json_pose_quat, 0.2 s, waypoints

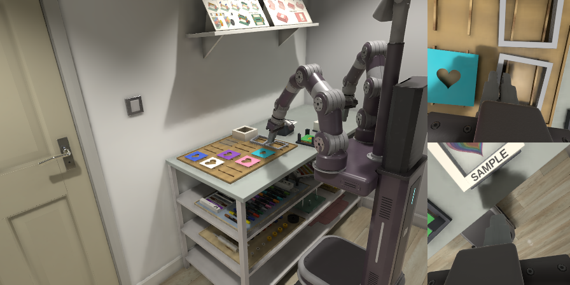R 270 -373 914, 9 -5 -99, -48 -88 -1, 0. L 481 36 862, 33 -1 -94, -3 -100 0, 7. Base. Camera -432 1190 1445, 72 -58 -37, -65 -75 -8
{"right": {"position": [0.270, -0.373, 0.914], "rotation": [0.010, 0.967, -0.248, 0.051], "gripper": 0.000}, "left": {"position": [0.481, 0.036, 0.862], "rotation": [0.004, 0.986, -0.016, 0.167], "gripper": 0.007}, "base": [0.000, 0.000, 0.000]}

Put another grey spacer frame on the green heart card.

{"left": {"position": [0.480, 0.035, 0.858], "gripper": 0.020}}
